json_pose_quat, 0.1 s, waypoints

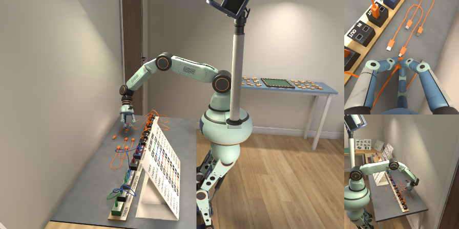R 579 59 67, -13 61 -79, 99 8 -10, 7, tips 0 -15 146, 4 2 145, -11 10 146. Base. Camera 184 1525 843, 6 -91 -41, -100 -9 4
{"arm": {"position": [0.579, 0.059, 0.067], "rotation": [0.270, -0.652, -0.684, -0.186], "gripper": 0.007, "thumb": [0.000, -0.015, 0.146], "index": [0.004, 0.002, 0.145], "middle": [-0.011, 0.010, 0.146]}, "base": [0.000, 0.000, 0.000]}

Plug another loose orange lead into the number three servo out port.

{"arm": {"position": [0.549, 0.028, 0.078], "rotation": [0.278, -0.781, -0.560, -0.007], "gripper": 0.000, "thumb": [0.000, -0.008, 0.143], "index": [0.003, 0.001, 0.145], "middle": [-0.003, 0.002, 0.141]}}
